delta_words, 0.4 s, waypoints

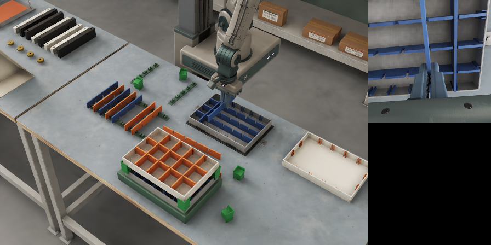R 152 1272 1411, 0 100 0, -78 0 62, 3. Base. Camera 1345, 0 70 72, 100 0 0

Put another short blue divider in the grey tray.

R down 5 close 3 B500500500
